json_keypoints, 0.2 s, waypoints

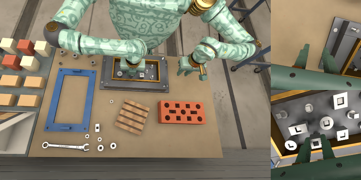R 396 -28 78, -1 0 -100, -13 99 0, 23. L 357 242 109, 1 0 -100, 12 -99 0, 31. Base. Camera 697 -24 691, -33 5 -94, -15 98 10
{"right": {"points": [396.9, -27.6, 197.6, 398.9, -49.1, 77.6, 393.2, -6.4, 77.6]}, "left": {"points": [356.3, 241.7, 229.0, 360.4, 216.3, 109.0, 354.0, 267.0, 109.0]}, "base": [0.0, 0.0, 0.000]}

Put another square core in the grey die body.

{"right": {"points": [396.2, -27.6, 187.5, 398.4, -45.3, 67.5, 393.8, -10.3, 67.5]}, "left": {"points": [356.4, 241.8, 229.1, 360.4, 216.3, 109.1, 354.0, 267.0, 109.0]}}
